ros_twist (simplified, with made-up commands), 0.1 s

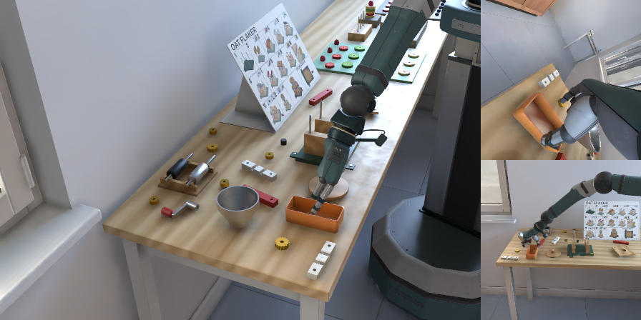R 817 -5 74, 11 -27 -96, 93 36 0, 50, tips 15 2 125, 15 91 126, 6 44 74. Base. Camera 1649 600 849, -58 -60 -54, -70 71 -5

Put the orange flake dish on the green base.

twist: {linear: {x: -0.001, y: -0.007, z: -0.098}, angular: {x: 0.00, y: 0.00, z: -0.05}}
gripper: {position: 0.050}
thumb: {thumb_x: 0.000, thumb_y: 0.000, thumb_z: 0.000}
index: {index_x: 0.000, index_y: 0.000, index_z: 0.000}
middle: {middle_x: 0.000, middle_y: 0.000, middle_z: 0.000}
cmd_vel: {linear: {x: 0.000, y: 0.000}, angular: {z: 0.00}}
